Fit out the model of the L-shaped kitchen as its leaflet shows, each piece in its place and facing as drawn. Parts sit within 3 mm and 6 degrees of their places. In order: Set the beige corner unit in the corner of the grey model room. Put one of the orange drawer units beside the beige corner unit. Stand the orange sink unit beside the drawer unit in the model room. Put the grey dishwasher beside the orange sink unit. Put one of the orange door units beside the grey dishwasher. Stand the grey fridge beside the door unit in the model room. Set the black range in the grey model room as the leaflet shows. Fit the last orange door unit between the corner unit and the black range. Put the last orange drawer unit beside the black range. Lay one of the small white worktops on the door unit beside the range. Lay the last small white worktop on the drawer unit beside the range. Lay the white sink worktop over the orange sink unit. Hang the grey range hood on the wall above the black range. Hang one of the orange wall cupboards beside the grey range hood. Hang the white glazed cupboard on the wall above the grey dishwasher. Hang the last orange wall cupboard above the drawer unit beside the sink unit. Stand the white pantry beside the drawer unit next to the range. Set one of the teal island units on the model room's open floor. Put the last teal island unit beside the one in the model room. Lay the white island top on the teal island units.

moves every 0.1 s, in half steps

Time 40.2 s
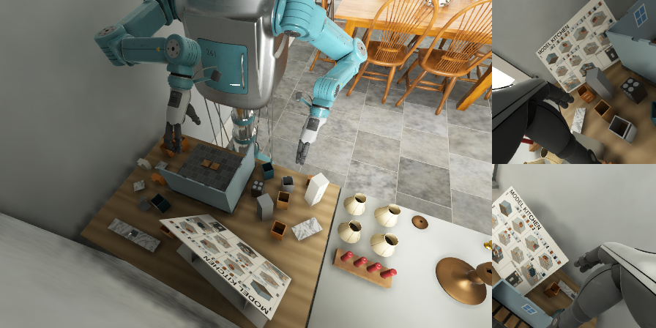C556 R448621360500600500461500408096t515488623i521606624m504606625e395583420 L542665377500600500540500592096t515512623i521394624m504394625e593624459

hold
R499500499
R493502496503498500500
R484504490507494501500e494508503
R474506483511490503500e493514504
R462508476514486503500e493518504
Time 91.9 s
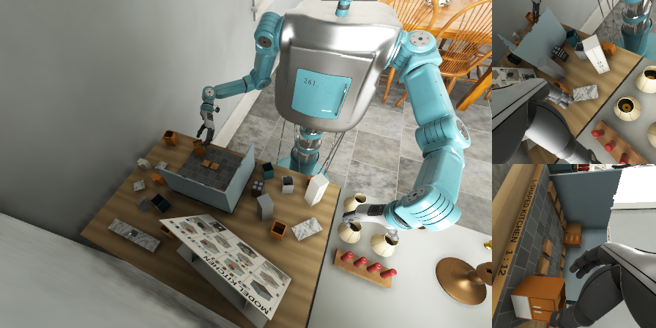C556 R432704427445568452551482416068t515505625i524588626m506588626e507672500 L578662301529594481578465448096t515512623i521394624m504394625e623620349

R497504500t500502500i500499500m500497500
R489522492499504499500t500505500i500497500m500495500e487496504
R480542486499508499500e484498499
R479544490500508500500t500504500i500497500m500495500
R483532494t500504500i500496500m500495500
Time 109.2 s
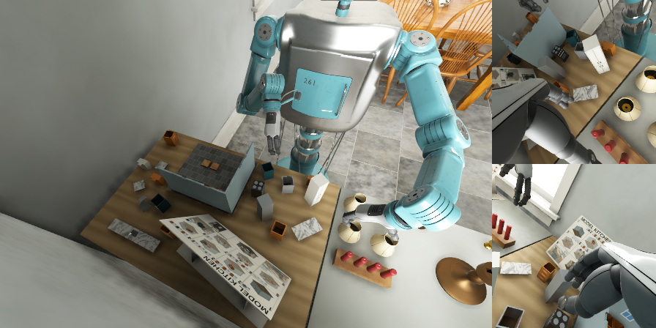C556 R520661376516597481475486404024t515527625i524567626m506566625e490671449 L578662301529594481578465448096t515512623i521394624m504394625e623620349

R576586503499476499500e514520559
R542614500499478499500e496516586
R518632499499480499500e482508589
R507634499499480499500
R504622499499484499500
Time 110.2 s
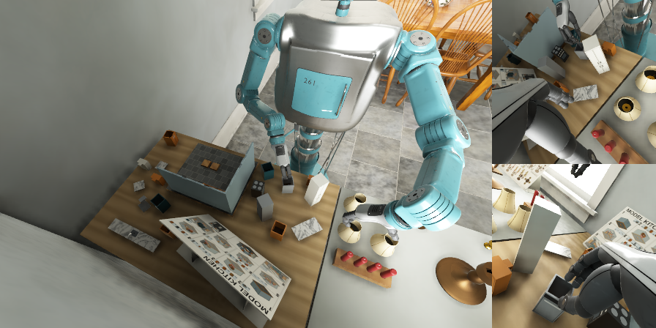C556 R530703376521597484497485401024t515527625i524567626m506566625e489674472 L578662301529594481578465448096t515512623i521394624m504394625e623620349

R499504499t501505500i500496500m500497500
R503526500t501507500i500494500m500495500
R506546500i500494500m500495500
R508548500t500505500i499493500m500495500
R506536500t500505500i499493500m500495500
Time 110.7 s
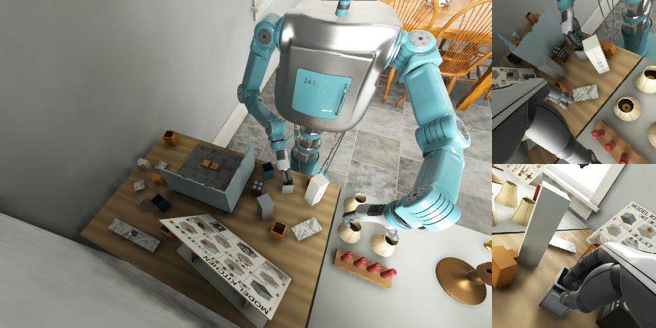C556 R531711376521597484497485401010t515535625i524559626m506560625e491675474 L578662301529594481578465448096t515512623i521394624m504394625e623620349

R503520500t500505500i500493500m500495500
Rt500505500i500493500m500495500
Rt500505500i500495499m500495500
Rt500501500i500497499m500495500
Rt500504498i499495498m500499499
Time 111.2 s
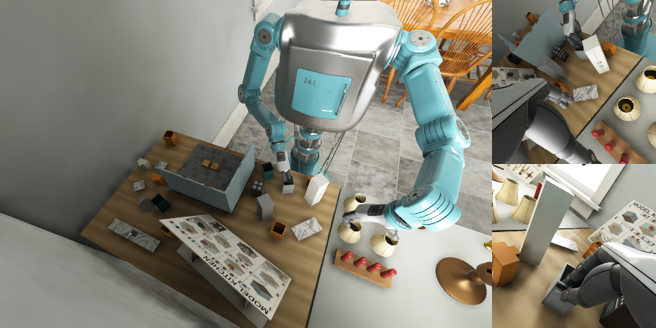C556 R532713376521597484497484401000t515537626i524551626m506553626e492675474 L578662301529594481578465448096t515512623i521394624m504394625e623620349

Rt501511496i499495498m500499498
Rt502517494i499495498m500497497
Rt503518494m500495498
hold
Rt503516495m499495498
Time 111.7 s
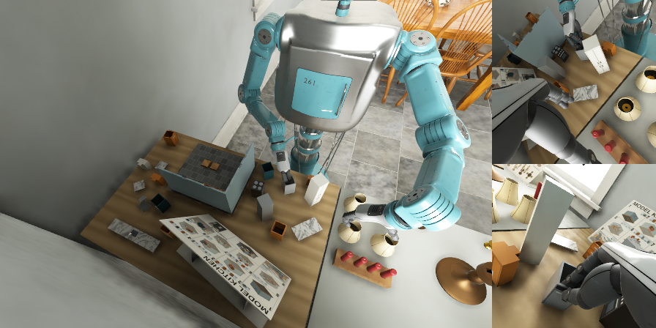C556 R532713376521597484497484401000t514538625i524549625m507554625e492675474 L578662301529594481578465448096t515512623i521394624m504394625e623620349

Rm499495497
hold
R500496500
R500474500
R499446499
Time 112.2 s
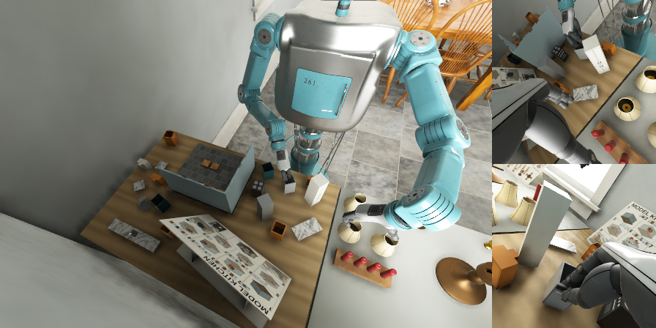C556 R532709376521597484496484401000t514538625i524549625m506554625e491675474 L578662301529594481578465448096t515512623i521394624m504394625e623620349

R493418496
R482400493
R459396485
R439402476
R425410471499506499500e446472455
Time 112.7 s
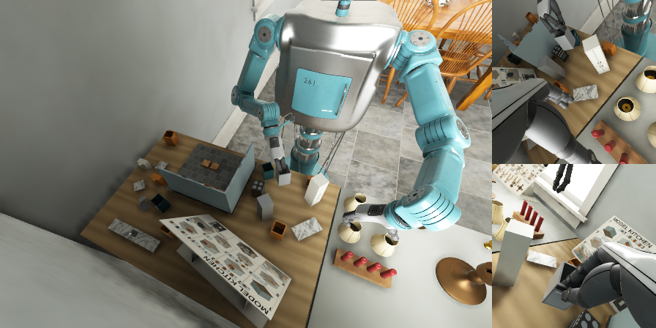C556 R521684372520597484496484401000t514538625i524549625m506554625e484672465 L578662301529594481578465448096t515512623i521394624m504394625e623620349

R419414471496514499500
R416416471490522499500t504516494
R415420469489530500500
R409424472486534500500
R405430476486536500500
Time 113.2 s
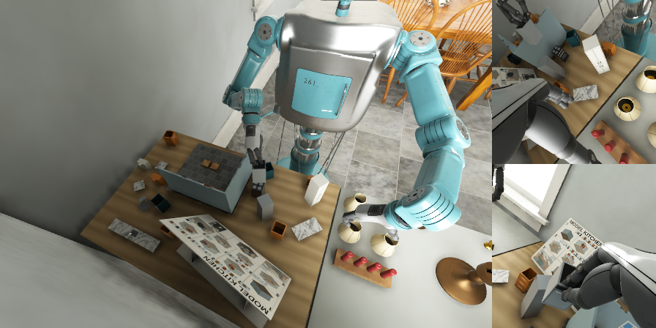C556 R498662364516594470472475407000t515538625i524549625m506554625e475666457 L578662301529594481578465448096t515512623i521394624m504394625e623620349

R398444483486538503500
R391462493486538503500
R388488507487534504500
R388512522487530504500
R395538534490522504500
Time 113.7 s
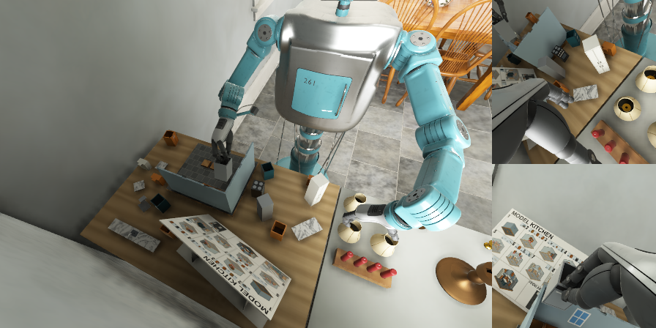C556 R468658365502590456447464424000t515538625i524549625m506554625e470664463 L578662301529594481578465448096t515512623i521394624m504394625e623620349

R404558543494514503500
R411570547497508503500
R415574551t505517494i499497499
R420574550
R428566544
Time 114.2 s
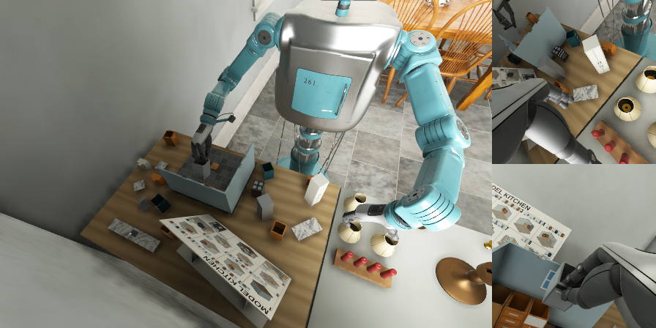C556 R445676378499589455444462427000t515539625i524550626m506554625e469661486 L578662301529594481578465448096t515512623i521394624m504394625e623620349

R456540527
R484514510
hold
hold
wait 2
R501498499
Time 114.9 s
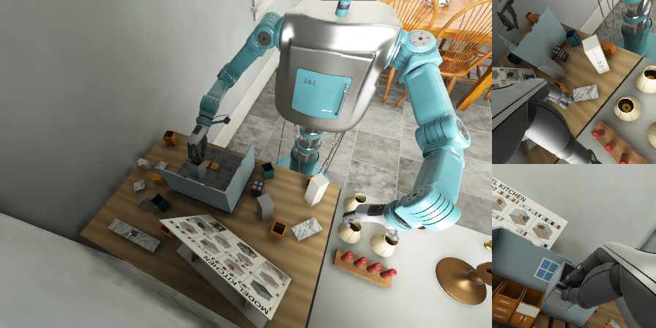C556 R441680380499589455444462427000t515539625i525551626m506554625e468660491 L578662301529594481578465448096t515512623i521394624m504394625e623620349

R503500497
R501500499
hold
hold
B500504500
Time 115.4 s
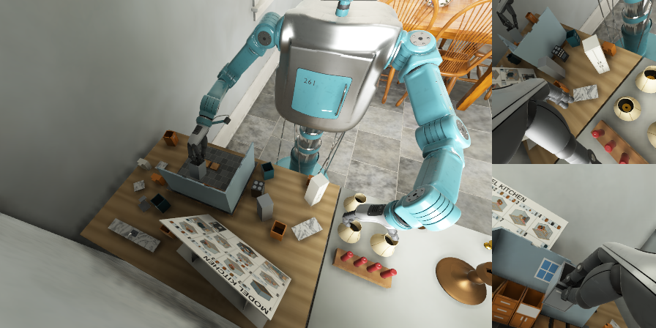C556 R441679380499589455443462427000t516539625i525551626m506554625e468660490 L578662301529594481578465448096t515512623i521394624m504394625e623620349

B501516499
B501530497
B501538496
B501535497
B501521499
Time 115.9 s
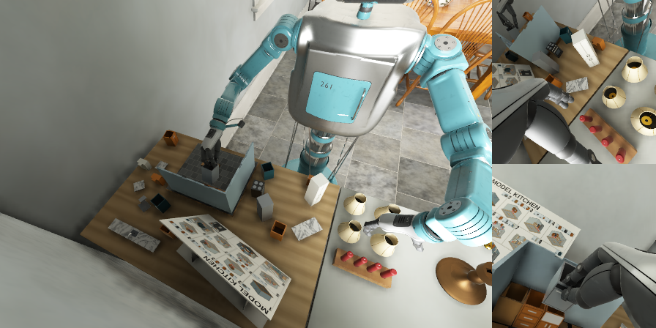C556 R456679374498589455443462427000t516539625i525551626m506554625e482660485 L593662293529594481577465447096t515512623i521394624m504394625e636620342

hold
hold
hold
hold
hold
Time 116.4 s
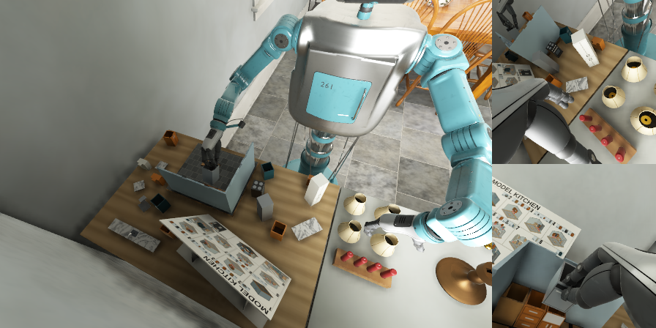C556 R456679374498589455443462427000t516539625i525551626m506554625e483660484 L592662294529594481577465447096t515512623i521394624m504394625e637620341

hold
hold
R477506509504500499500
R452512517510500496500
R431516524514500494500
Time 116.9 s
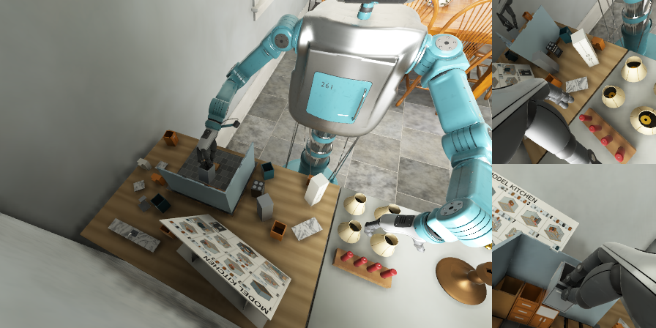C556 R449681377500591459442467426000t516539625i525551626m506554625e480657485 L592662294529594481577465447096t515512623i521394624m504394625e637620341

R417522527517500491500
R411532524521500490500
R417540516524500490500
R445556490524500490500
R476572465521500490500
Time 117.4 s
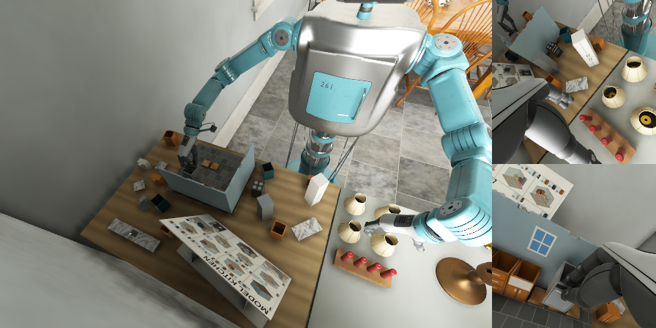C556 R430693379509597478440488421000t516539625i525551626m506554625e469646478 L592662294529594480577465447096t515512623i521394624m504394625e637620341

R501576456516500493500
R510566462511500497500
R510540479507500499500
R504514493
Rt504517494i498494498m499495498
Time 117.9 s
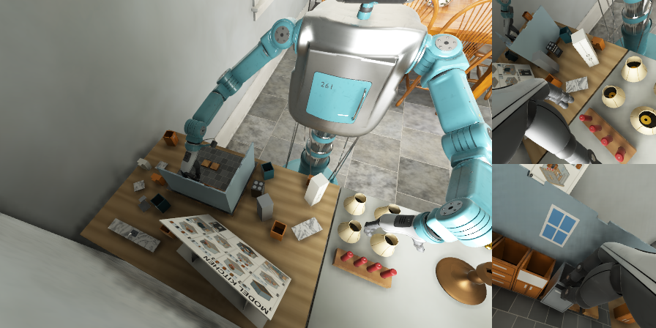C556 R432705373512598485440496420000t517540625i525551626m506554625e471651465 L592662294529594480577465447096t515512623i521394624m504394625e637620341

hold
hold
hold
R499500501
hold
R497500500
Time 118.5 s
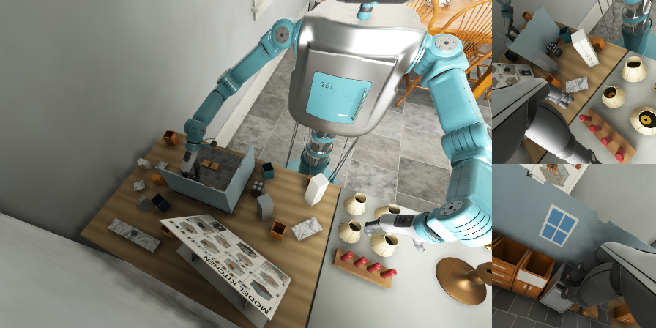C556 R432705373512598485440495420000t517540625i525552626m506555625e471651465 L592662294529594481577465447096t515512623i521394624m504394625e637620341

Rt502516494i497492497
hold
hold
R506500491494488506500
R510502484490476513500
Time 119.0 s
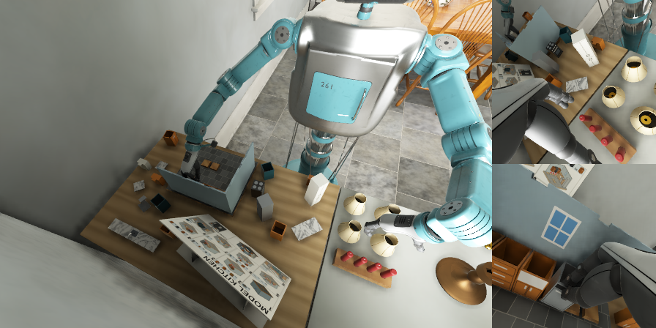C556 R432705372510598483445491417000t516540625i524551626m506555625e471651465 L592662294529594481577465447096t515512623i521394624m504394625e637620341

R508504489493482510500
R503504497
R500504500499498501500
hold
R500506500t502516494i499494498m500495498
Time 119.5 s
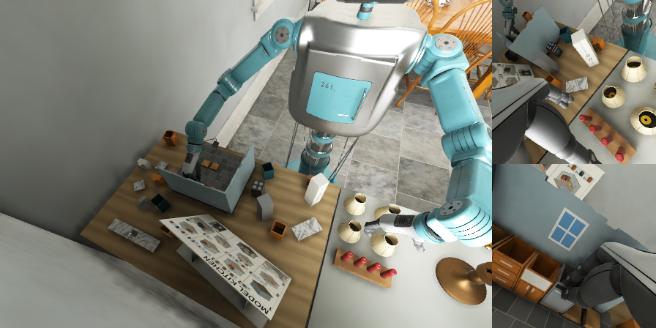C556 R433706371508598481450488414000t516540625i524551626m506554625e472652465 L592662294529594480577465447096t515512623i521394624m504394625e637620341

R500510500
R501512499
R501512499
hold
hold
Rt501513495i498496498m500496498
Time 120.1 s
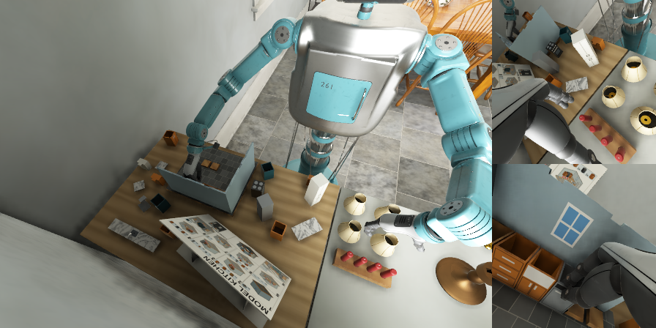C556 R433708371508598481450488414000t516540625i525551626m506554625e472652465 L592662294529594480577465447096t515512623i521394624m504394625e637620341

R499500501t500504499i499499500m500499500
Rt500499500i500501500m500501500
R497496500t500499500i501502501m500502500
R497488500t500499500m500502500
R497476500t500499500i501505501m500503500
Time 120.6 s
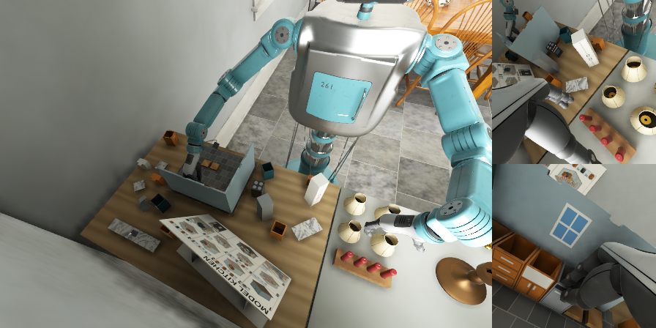C556 R433707371508598481450488414002t516537625i525552626m506556625e472652465 L592662294529594481577465447096t515512623i521394624m504394625e637620341

R496462501t500495499i501508500m500506500
R496456504t500494499i500514500
R497470503t500496500i499508499m500503500
Rt500499500i499503499
hold
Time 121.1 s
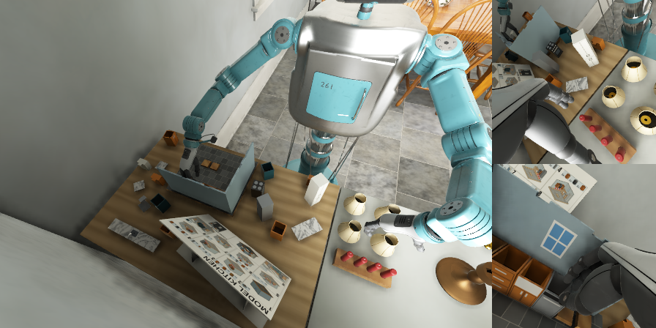C556 R432699372508598481450488414015t516532624i524562626m506561625e470649467 L592662294529594481577465447096t515512623i521394624m504394625e637620341

hold
hold
hold
R501500499
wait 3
R487494521500508500500t500495500i500505500m500505500
R473488547501518501500
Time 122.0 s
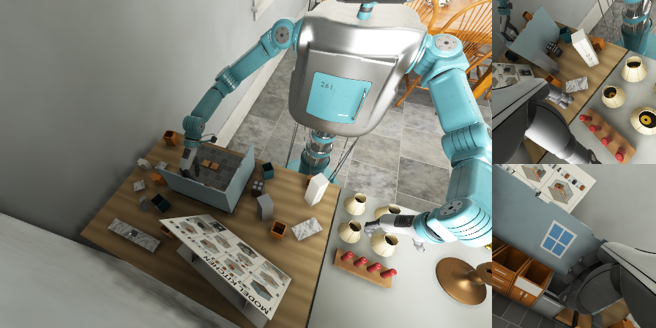C556 R431699373507598481448488415016t516532624i524562626m506562625e470649468 L592662294529594481577465447096t515512623i521394624m504394625e637620341

R458490576503532503500
R445496598503546506500
R438500610504556507500
R435500613506560506500
R434502612506564506500
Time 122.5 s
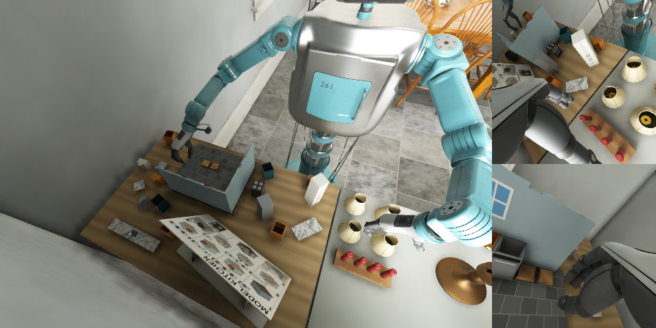C556 R416697399496599484419487444024t515528624i524566626m506566625e472648485 L592662294529594481577465447096t515512623i521394624m504394625e637620341

R434504612507566504500
R435504613509568506500
R435506613510566504500
R434508612508562503500
R434510609507558501500
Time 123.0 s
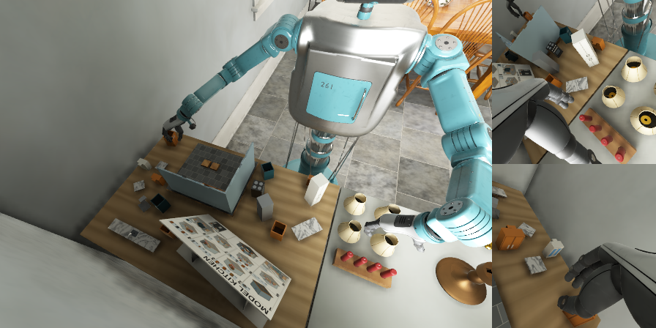C556 R398698429485599496401485498024t515528624i524566626m506566625e476651489 L592662294529594481577465447096t515512623i521394624m504394625e637620341

R444518593507546501500
R459526572506530500500
R479520541504516499500
R493508513
hold
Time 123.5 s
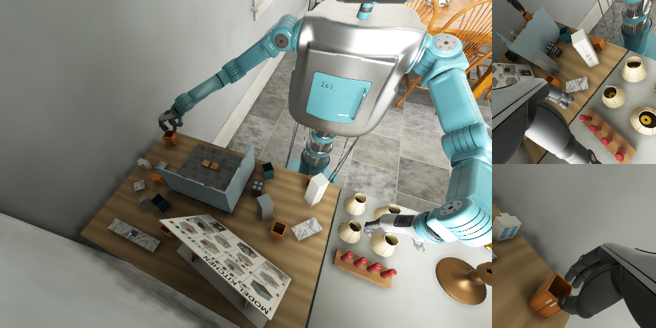C556 R389702445485599503404485522024t515528624i524566626m506566625e476651486 L592662294529594480577465447096t515512623i521394624m504394625e637620341

hold
R500528500501500501500t500503500i500496500m500497500
R501552501t500505500i500494500m500495500
R501552499t500505500i500494500m500495500
R501536499t500505500i500494500m500495500
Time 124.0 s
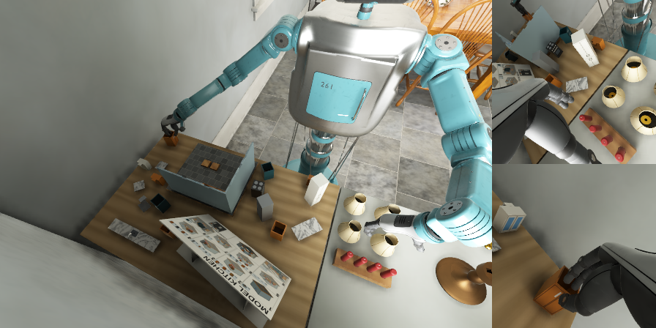C556 R389709445485599504404484522017t516531624i524562626m506563625e477654484 L592662294529594481577465447096t515512623i521394624m504394625e637620341

R500520500t499504500i500494500m500495500
Rt499504500i500494500m500495500
Rt500504500i500493500m500495500
Rt500505500m500495500
Rt500505500i499496499m500495500
